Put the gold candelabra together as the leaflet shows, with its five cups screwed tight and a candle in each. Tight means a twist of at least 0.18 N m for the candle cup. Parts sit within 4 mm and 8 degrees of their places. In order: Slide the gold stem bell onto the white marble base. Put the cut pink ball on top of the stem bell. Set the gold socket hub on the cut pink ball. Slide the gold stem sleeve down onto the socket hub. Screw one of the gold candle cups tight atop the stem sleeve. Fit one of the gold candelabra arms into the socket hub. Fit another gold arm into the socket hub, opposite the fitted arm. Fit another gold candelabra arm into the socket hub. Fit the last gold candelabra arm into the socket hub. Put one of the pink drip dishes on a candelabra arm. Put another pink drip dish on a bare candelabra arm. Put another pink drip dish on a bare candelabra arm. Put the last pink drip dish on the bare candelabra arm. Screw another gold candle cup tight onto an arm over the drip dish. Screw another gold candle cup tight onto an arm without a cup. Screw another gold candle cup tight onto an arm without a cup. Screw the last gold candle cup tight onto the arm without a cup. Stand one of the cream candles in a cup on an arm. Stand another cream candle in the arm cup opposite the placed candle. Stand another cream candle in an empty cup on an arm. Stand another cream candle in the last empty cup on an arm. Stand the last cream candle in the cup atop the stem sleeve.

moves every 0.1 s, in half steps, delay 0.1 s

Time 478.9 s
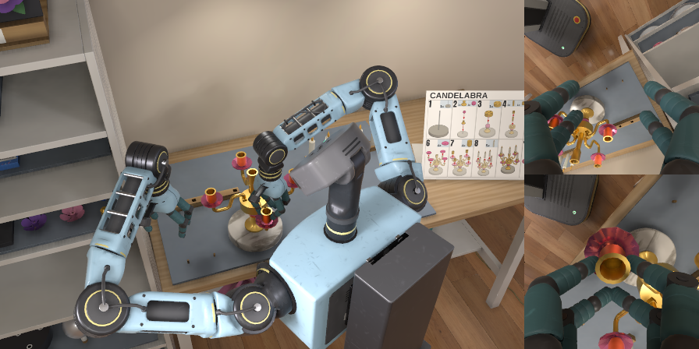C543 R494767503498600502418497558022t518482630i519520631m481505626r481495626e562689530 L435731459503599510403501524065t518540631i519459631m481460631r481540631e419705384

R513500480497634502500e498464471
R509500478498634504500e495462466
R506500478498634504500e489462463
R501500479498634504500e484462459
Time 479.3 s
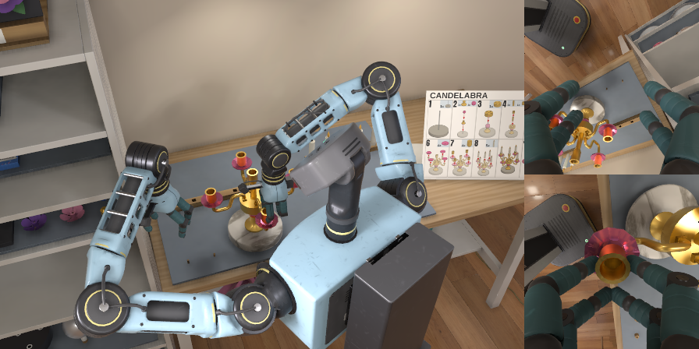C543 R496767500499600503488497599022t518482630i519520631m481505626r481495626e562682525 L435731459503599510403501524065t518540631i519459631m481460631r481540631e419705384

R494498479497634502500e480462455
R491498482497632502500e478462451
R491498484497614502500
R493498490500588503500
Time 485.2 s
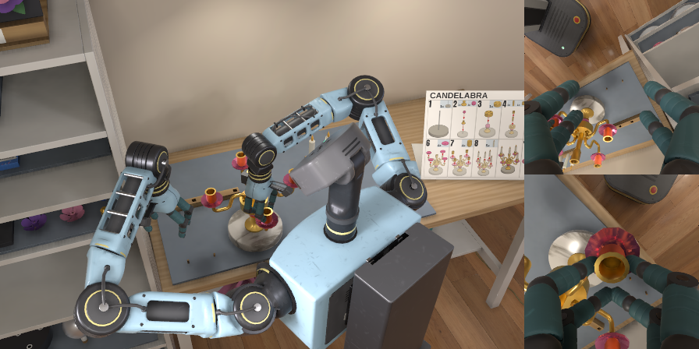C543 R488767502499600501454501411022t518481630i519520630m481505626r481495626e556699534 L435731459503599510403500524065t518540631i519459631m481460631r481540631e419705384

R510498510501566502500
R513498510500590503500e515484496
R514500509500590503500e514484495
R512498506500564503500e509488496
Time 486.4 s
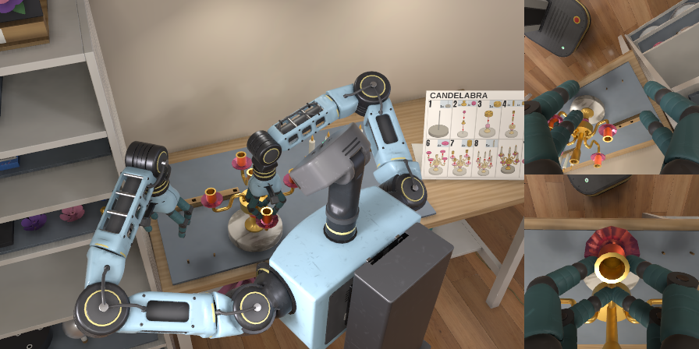C543 R491767504498600502403499475022t518481630i519520630m481505626r481495626e559695534 L434731459503599510403501524065t518540631i519459631m481460631r481540631e419705384

R513498500500564500500i500461477e507484492
hold
R506500501
hold
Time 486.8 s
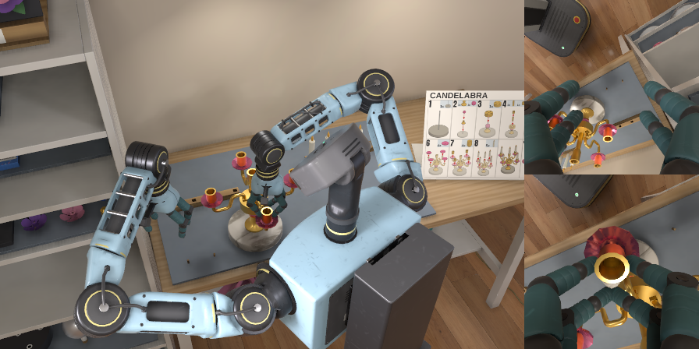C543 R492767504499600503401498510022t518481630i519520630m481505626r481495626e561692532 L434731459503599510403500524065t518540631i519459631m481460631r481540631e419705384

hold
hold
R507500500500522500500
R510500500498546501500
R513500498500560503500
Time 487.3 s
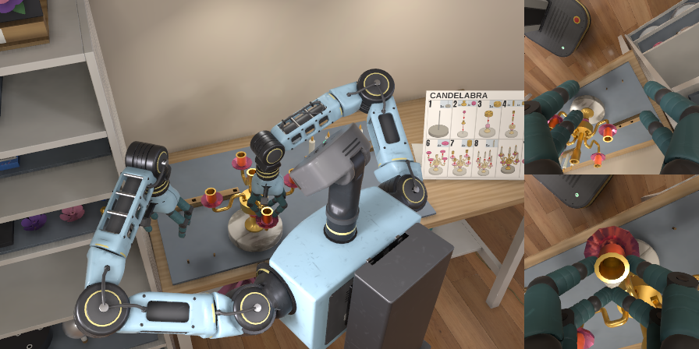C543 R493767504499600503401498513022t518481630i519520630m481505626r481495626e561692532 L434731459503599510403500524065t518540631i519459631m481460631r481540631e419705384

R513498498500560503500e506484491
R510498497500542500500
hold
R504500499500508500500
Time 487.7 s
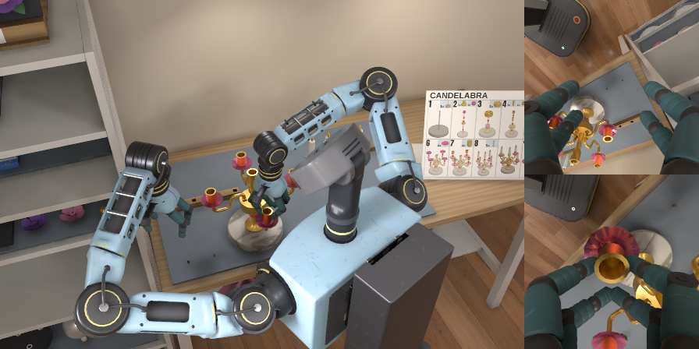C543 R494767504498600503411497545022t517481630i519520630m481505626r481495626e563690531 L435731459503599510403500524065t518540631i519459631m481460631r481540631e419705384

hold
R504500499500502500500
Rt501519492i499469484m500481488r500519488
Rt500507498i500489496m500493497r500507497
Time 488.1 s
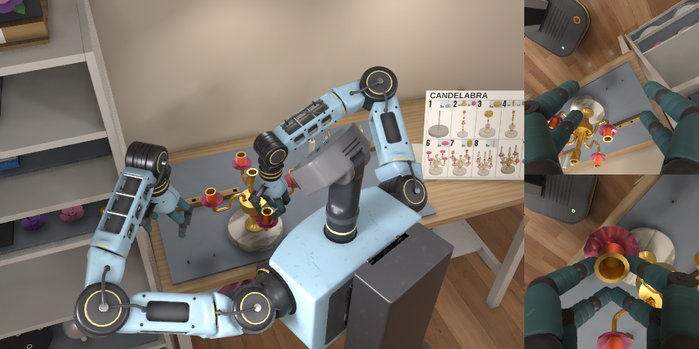C543 R494767504498600503412497548023t517481630i519520630m481505626r481495626e563690531 L435731459503599510403500524065t518540631i519459631m481460631r481540631e419705384

R503498500500502500500t500499500i500501500m500501500r500499500
Rt500497500i500503500m500503500r500497500
R503496500t500495500i500504500m500505500r500495500
R503482500t501494500i500505500m500513502r500487502
R503466500t501495501m500514504r500486504
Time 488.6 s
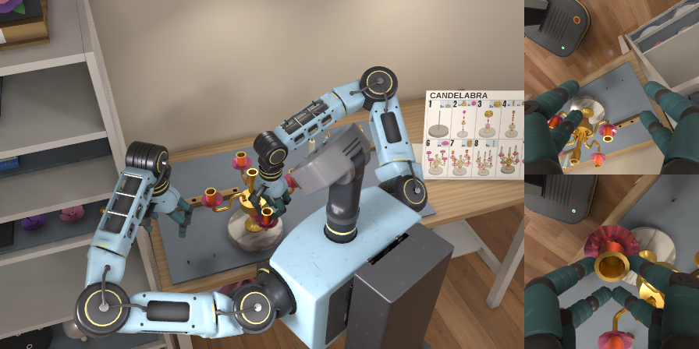C543 R494767504499600503412497548029t517478630i519523631m481508627r481492627e563690531 L435731459503599510403500524065t518540631i519459631m481460631r481540631e419705384

R506450508t501499501i500501501m500513504r500487504
R513444520m500509502r500491502
R527450552502506499500m500505501r500495501
R544464585505514496500i500499500e560506507
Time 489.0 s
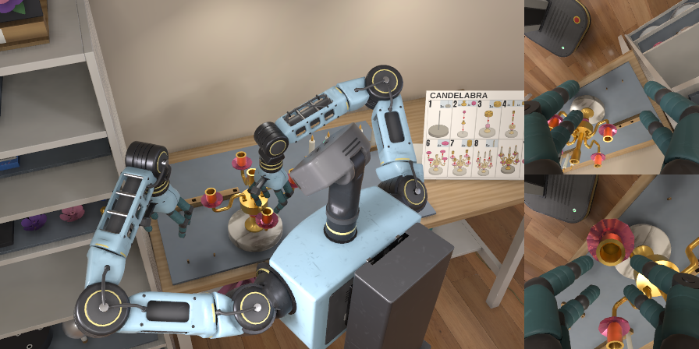C543 R495759505498600503413497548036t518474631i519526631m481522631r481478631e566688531 L435731459503599510403500524065t518540631i519459631m481460631r481540631e419705384

R556480613508522494500m500502500r500498500e569512508
R564492627508528491500e566518508
R568498632510530490500e559524508
R567500635510532490500e550524507
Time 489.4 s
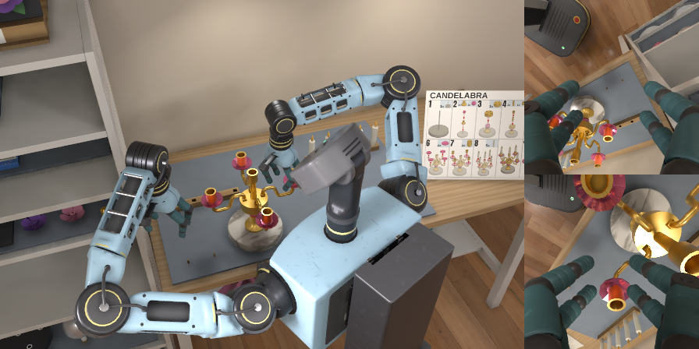C543 R503754523501600506418498558035t518475631i519526631m481525631r481475631e578691532 L435731459503599510403500524065t518540631i519459631m481460631r481540631e419705384

R567500635512532489500
R567502635512532489500e531534511
R566512633510532487500
R566524633510532487500
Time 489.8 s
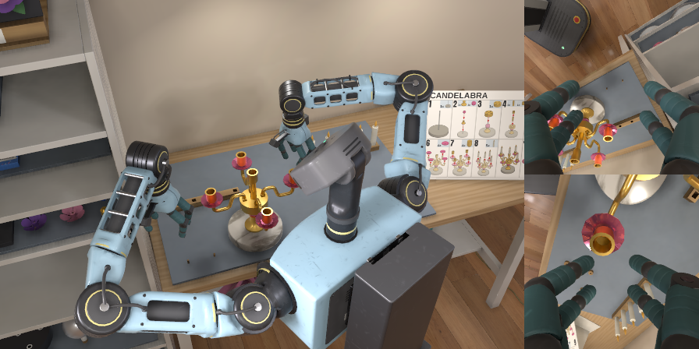C543 R515754547509599510431499572035t518475631i519526631m481526631r481474631e587696534 L435731459503599510403500524065t518540631i519459631m481460631r481540631e419705384

R565538632510532487500e502538516
R564548627510532487500e492540519
R560560622509532486500e480542520
R558568619509532486500e470542520
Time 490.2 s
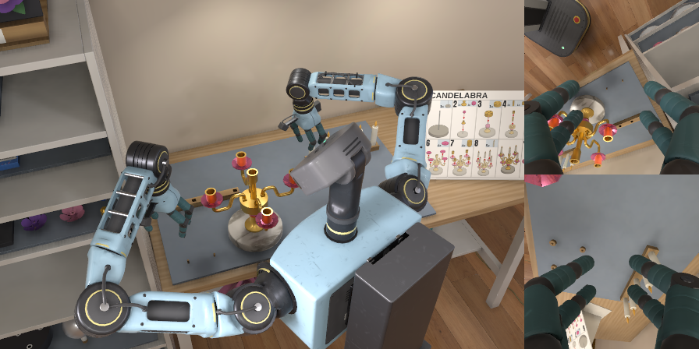C543 R527760571518598511447500585035t518475631i519526631m481526631r481474631e588703536 L435731459503599510403500524065t518540631i519459631m481460631r481540631e419705384

R554572610508530487500
R548570596507526490500
R538558574507520492500
R527542552505514494500e473538511
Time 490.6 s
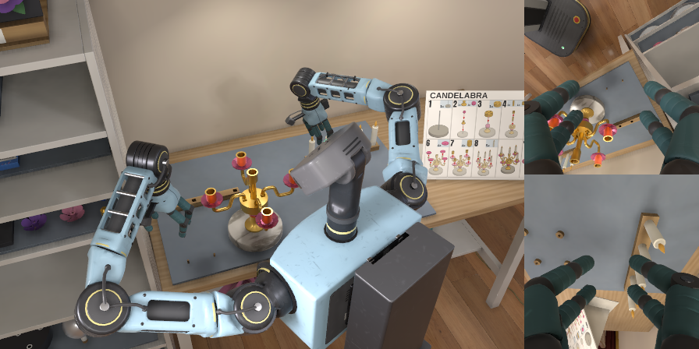C543 R536772591528596509464502593035t518475631i519526631m481526631r481474631e582710540 L435731459503599510403500524065t518540631i519459631m481460631r481540631e419705384

R516522528505508496500e483526508
R506510511503504498500
hold
hold
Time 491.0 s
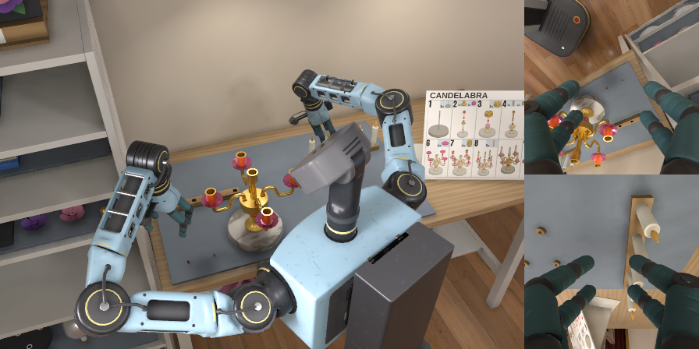C543 R540778598531595509470501596035t518475631i519526631m481526631r481474631e579714541 L435731459503599510403500524065t518540631i519459631m481460631r481540631e419705384

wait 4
R500498497
hold
hold
B501496500
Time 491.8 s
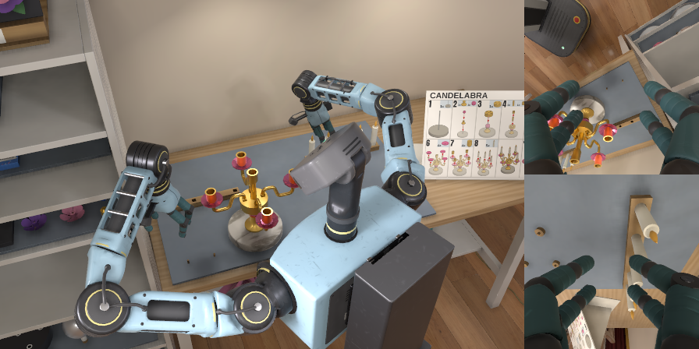C543 R540778598531595509470500596035t518475631i519526631m481526631r481474631e578714541 L435731459503599510403500524065t518540631i519459631m481460631r481540631e419705384

B505484500
B509469500
B512460501
B512461500
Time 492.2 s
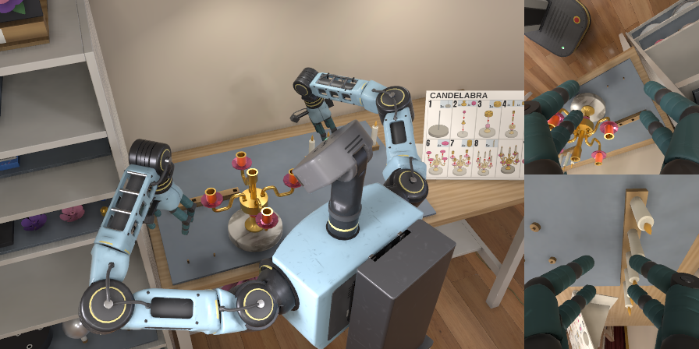C543 R542777602532594510470500596035t518475631i519526631m481526631r481474631e582714547 L437731463503599511403501524065t518540631i519459631m481460631r481540631e422705390

B509471500
hold
hold
hold
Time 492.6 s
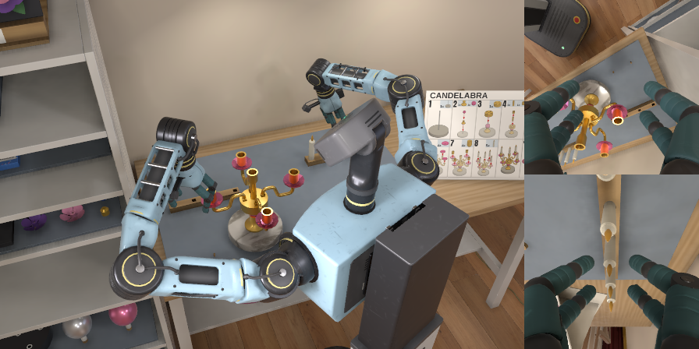C543 R551779616531595508470501596035t518475631i519526631m481526631r481474631e589714558 L447731478502600509403500524065t518540631i519459631m481460631r481540631e430705400

hold
hold
hold
hold
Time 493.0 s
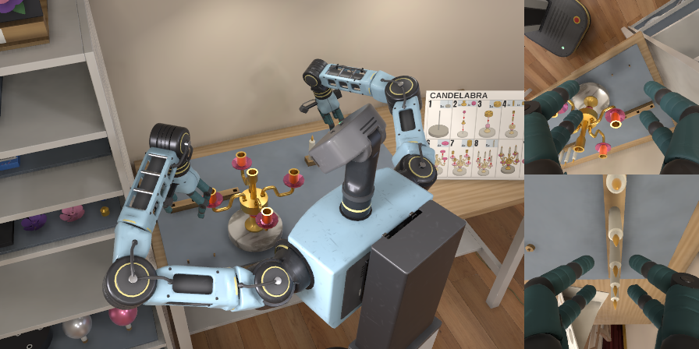C543 R549778614531594509470500596035t518475631i519526631m481526631r481474631e588714557 L445731474503599510403501524065t518540631i519459631m481460631r481540631e429705400

hold
hold
hold
hold
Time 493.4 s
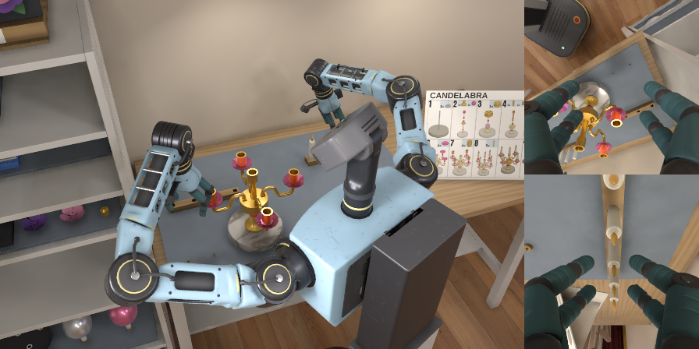C543 R550778614531595509470500596035t518475631i519526631m481526631r481474631e589714557 L445731475503599510403500524065t518540631i519459631m481460631r481540631e429705400

R502502499t500501500i500499500
R500516500t500503499i500495499m500496499r500504499
R497536500t500509498i500486496m500487497r500513497
R497558500501498502500t500503500i500495499m500496500r500504500
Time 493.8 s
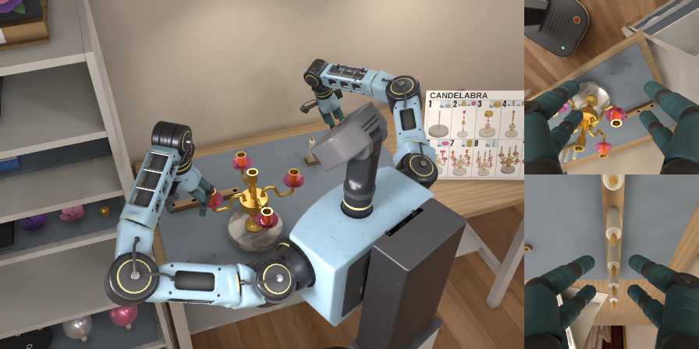C543 R550779614531595509470500596033t518476631i519525631m481525631r481475631e588715557 L445731475503599510403500524065t518540631i519459631m481460631r481540631e429705400

R497572500t500508498i500488496m500488497r500512497
R502568499t500496501i500506502m500505502r500495502
R502554499
R500530497
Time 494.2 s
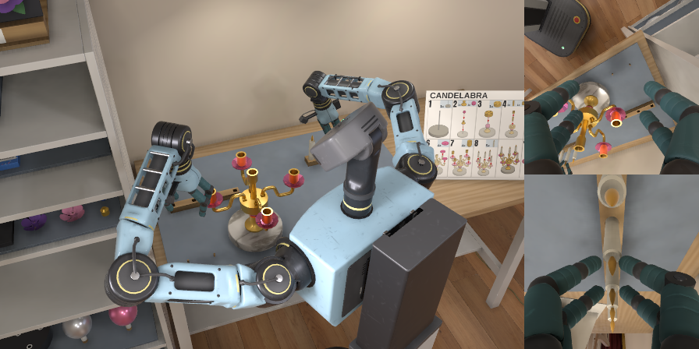C543 R549790615531595510470500595016t518482629i519515628m481516629r481484629e587719558 L445731475503599510403500524065t518540631i519459631m481460631r481540631e429705400

hold
hold
hold
hold
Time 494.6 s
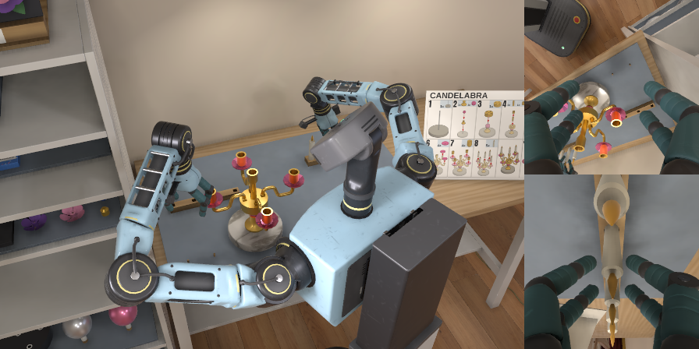C543 R549794614531595510470500595029t518477631i519523631m481523631r481477631e586721558 L445731475503599510403500524065t518540631i519459631m481460631r481540631e429705400

R503498498t500510500i500489500m500489500r500511500
R503496498t500511500i500488500m500488500r500512500
R503496498t500506500i500494500m500494500r500506500
Rt500502499i500494498m500495498r500505498
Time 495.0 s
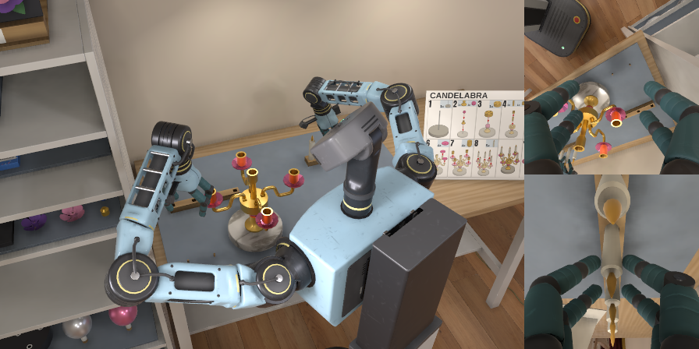C543 R549794614531595510470500595017t518483631i519517632m481516631r481484631e587721558 L445731475503599510403500524065t518540631i519459631m481460631r481540631e429705400

Rt500506497i500487494m500491495r500509495
Rt500510495i500482491m500485492r500515492
Ri500484492m500488494r500512494
Rt500512495i500483492m500491496r500509496
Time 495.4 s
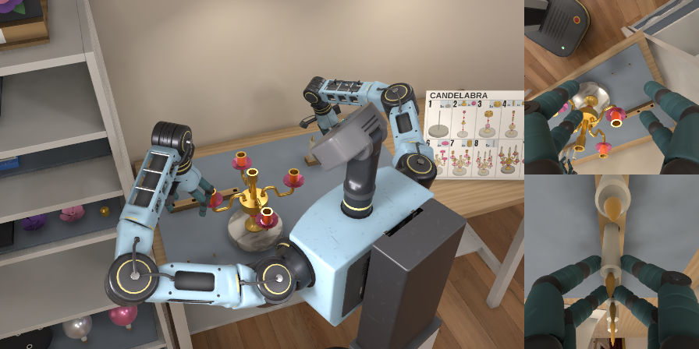C543 R549794614531595510470500595015t518484631i519515631m481507628r481493628e587721558 L445731475503599510403500524065t518540631i519459631m481460631r481540631e429705400

Rt500512496i500483493
R502496499
R503480498
R500460497t500508498i500487496m500497500r500503500
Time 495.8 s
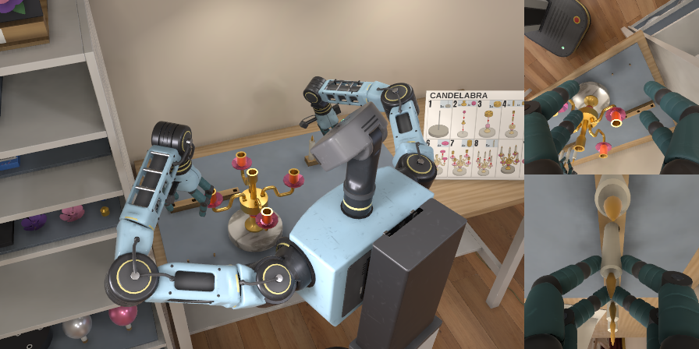C543 R549794615531595510470500595015t518484630i519515631m481506627r481494627e587721558 L445731475503599510403500524065t518540631i519459631m481460631r481540631e429705400

R495436494499498498500t500506499i500490497m500500501r500500501e499472496
R487414490500494500500e499462496
R471390479500480500500t500506498m500499499r500501499e502456493
R454372470500464500500t500508497i500487495m500497498r500503498e504452489
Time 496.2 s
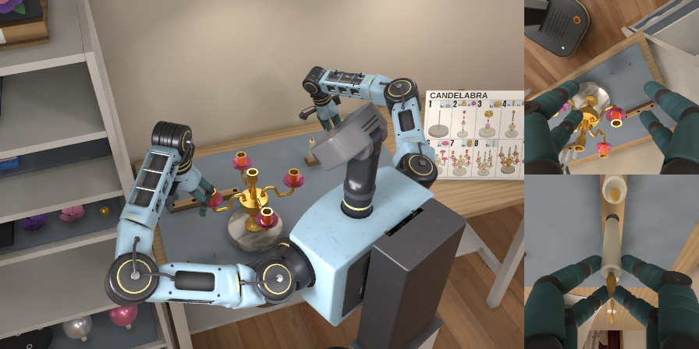C543 R548782614530595511467500594016t518484631i519516631m481507629r481493629e588717558 L445731475503599510403500524065t518540631i519459631m481460631r481540631e429705400

R441364459500446500500t500509496i500485494m500495497r500505497e499446488
R433360455500434500500t500510496i500484493m500493497r500507497e492442486
R427364450500428500500t500511496i500482493m500492497r500508497
R420370448500426500500i500481492m500492496r500508496
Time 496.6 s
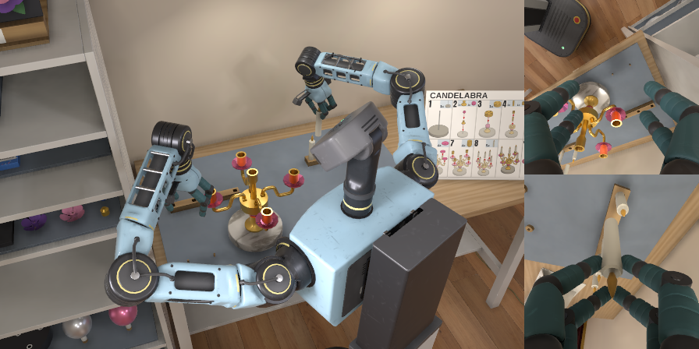C543 R537758607525595520438499578015t518485630i519516631m481506628r481494628e589707556 L445731475503599510403500524065t518540631i519459631m481460631r481540631e429705400

R408384439497426500500m500492496r500508496
R398402435497428500500
R384430427498428501500e441466485
R375454422498428501500e435472484
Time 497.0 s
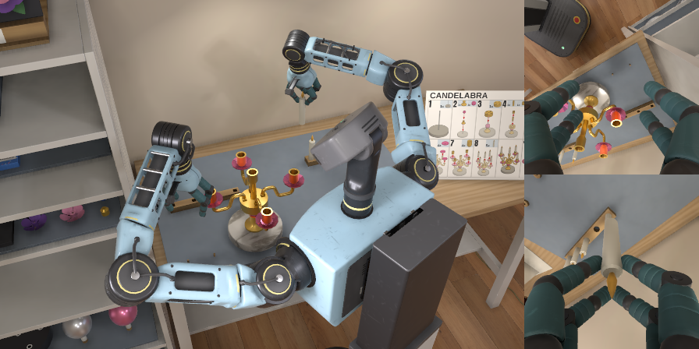C543 R520738597513595528409500542015t518485630i519516631m481506628r481494628e584699553 L445731475503599510403500524065t518540631i519459631m481460631r481540631e429705400

R369476416498426501500e431482485
R367492415498426501500e424490485
R367500415498426501500e419498483
R367502418500428503500e416502479
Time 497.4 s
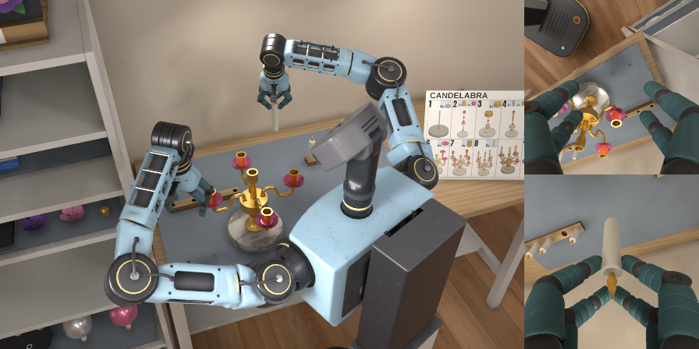C543 R496734582500595531400500498015t518485630i519516631m481506628r481494628e572695550 L445731475503599510403500524065t518540631i519459631m481460631r481540631e429705400

R372504421500430503500e416508476
R384510427500436503500e421512475
R412518444498448501500
R441524462498462501500
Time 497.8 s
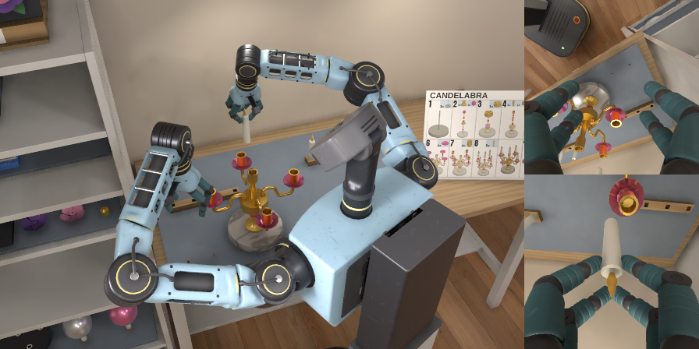C543 R473734568487595527410500457015t518485630i519516631m481506628r481494628e557695546 L445731475503599510403500524065t518540631i519459631m481460631r481540631e429705400

R471520482
R491510494500492503500
hold
hold
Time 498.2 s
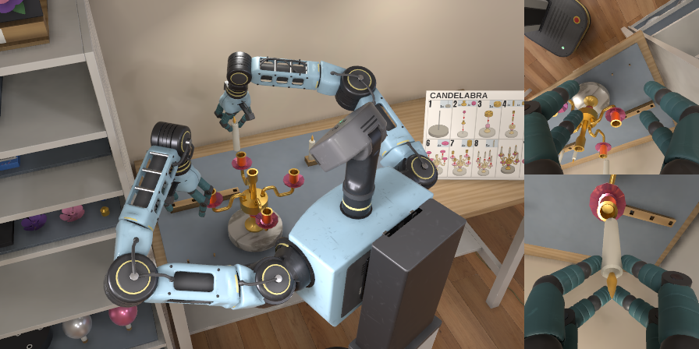C543 R467738565483595525416500446015t518485630i519516631m481506628r481494628e552698544 L445731475503599510403500524065t518540631i519459631m481460631r481540631e429705400

hold
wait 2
R504500499
R506500501
hold
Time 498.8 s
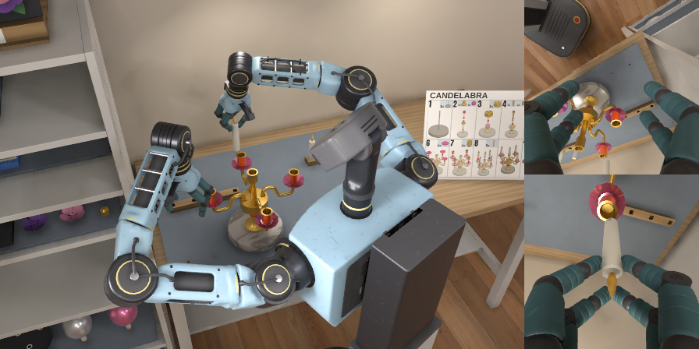C543 R467738565483595525416499446015t518485630i519516631m481506628r481494628e552698544 L445731475503599510403500524065t518540631i519459631m481460631r481540631e429705400

hold
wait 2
R508500497
R511502494498500501500
R514504492
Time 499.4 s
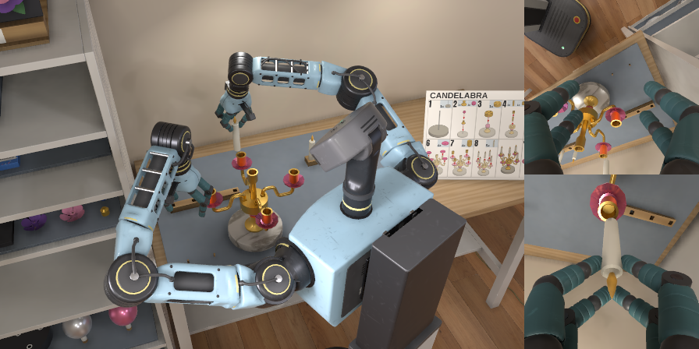C543 R468738565483595525416499446015t518485630i519516631m481506628r481494628e553698545 L445731475503599510403500524065t518540631i519459631m481460631r481540631e429705400

R514504492
R514504492
R512504493
R511506494
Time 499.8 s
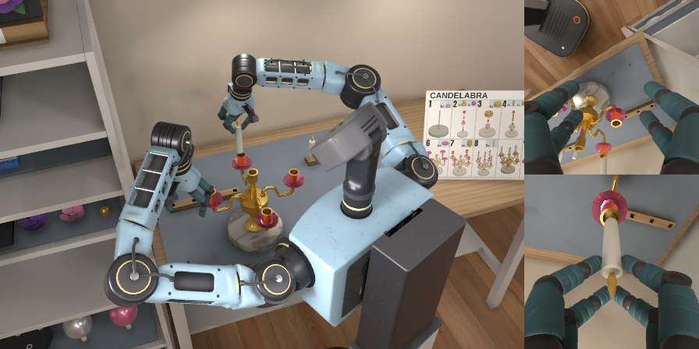C543 R470739564483595525416498446015t518485630i519516631m481506628r481494628e555698546 L445731475503599510403500524065t518540631i519459631m481460631r481540631e429705400

R509510496
R508512497
R504512499
R503512498
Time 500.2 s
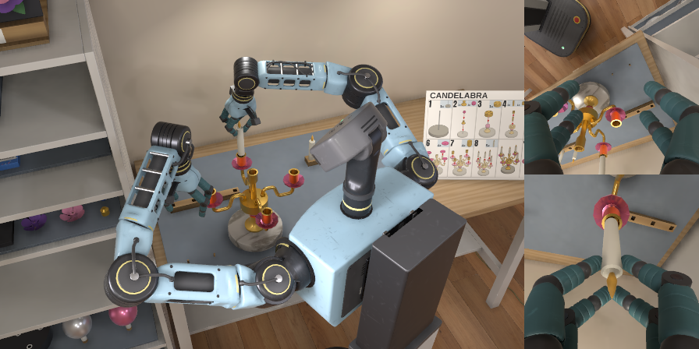C543 R471741563483595524416498446015t518485630i519516631m481506628r481494628e556698547 L445731475503599510403500524065t518540631i519459631m481460631r481540631e429705400

R502512499
R503512498
R504512499
R504512499
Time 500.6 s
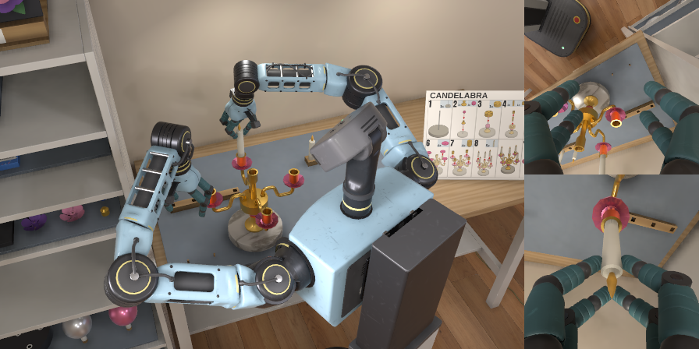C543 R471743563483595524416498446015t518485630i519516631m481506628r481494628e557699548 L445731475503599510403500524065t518540631i519459631m481460631r481540631e429705400

R503512500
R502512499
R502512499
hold
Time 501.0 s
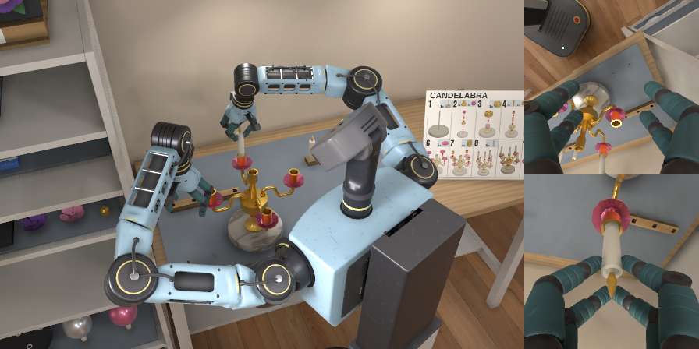C543 R471746563483595524416498446015t518485630i519516631m481506628r481494628e557700548 L445731475503599510403500524065t518540631i519459631m481460631r481540631e429705400

hold
R504500499
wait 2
Rt500508497i500485494m500494497r500506497
Rt500503499i500495498m500498499r500502499
Rt500499500i500501500m500501500r500499500
R502496499t500497500i500503500m500503500r500497500
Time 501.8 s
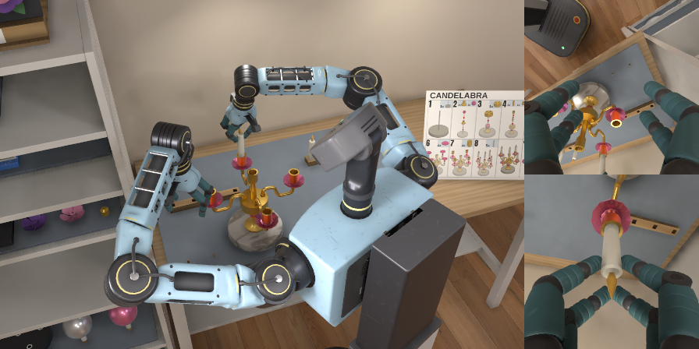C543 R471746563483595524416498446016t518484631i519516631m481506628r481494628e557701548 L445731475503599510403500524065t518540631i519459631m481460631r481540631e429705400

R502482499t500495500i500505500m500505500r500495500e497488492
R502462499t500492500i500507500m500512502r500488502
R504436499t500495501i500505500m500512503r500488503
R506420501t500498500m500510502r500489502
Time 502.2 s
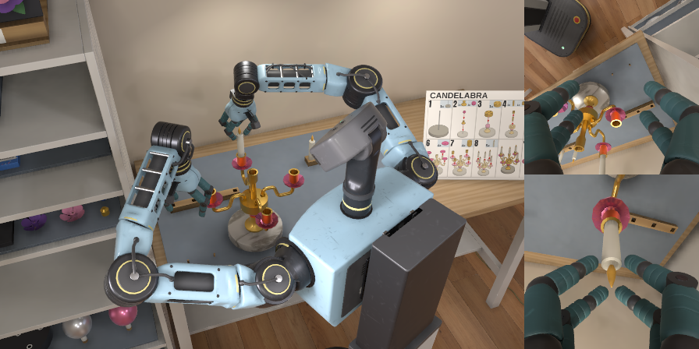C543 R471742563483595524416498446028t518478631i519522631m481514629r481486629e557699547 L445731475503599510403500524065t518540631i519459631m481460631r481540631e429705400

R514420509497502500500m500507501
R527434519m500504501r500496501
R553456543496506498500i500499500
R581472567498508497500e552494518
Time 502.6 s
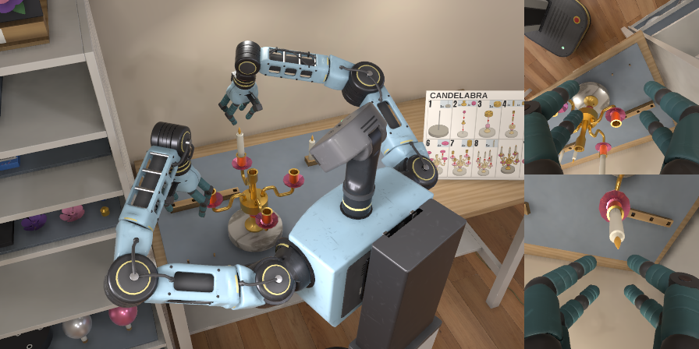C543 R473729565483596523415498447030t518477631i519524631m481522631r481478631e557695545 L445731475503599510403500524065t518540631i519459631m481460631r481540631e429705400

R605486589495510496500e569502525
R617496597494510495500e575508526
R621516599494512495500e578520526
R617536597494512495500e572528526
